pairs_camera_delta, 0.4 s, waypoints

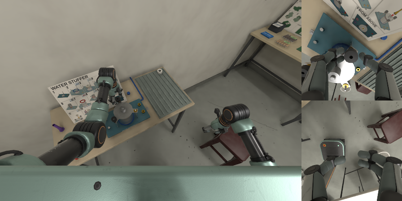R 347 176 699, 0 53 85, 100 -6 4, 26, tips 0 -22 130, 12 21 131, -12 21 131. L -226 -11 832, -1 53 85, 43 -76 48, 35, tips 0 27 146, 12 -26 147, -12 -26 147. Base. Head 0 57. Camera 1654, 0 -54 -84

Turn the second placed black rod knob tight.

R: position x=+0 y=+0 z=+0 grip=+1 thumb thumb_x=+0 thumb_y=-1 thumb_z=+1 index index_x=+0 index_y=+0 index_z=+0 middle middle_x=+0 middle_y=+0 middle_z=+0 | L: position x=+0 y=+0 z=+0 rotation rx=-0.1 ry=-5.7 rz=-9.0 grip=-1 thumb thumb_x=+0 thumb_y=+0 thumb_z=+0 index index_x=+0 index_y=+0 index_z=+0 middle middle_x=+0 middle_y=+0 middle_z=+0 | base forward=+0 left=+0 turn_left=+0.0
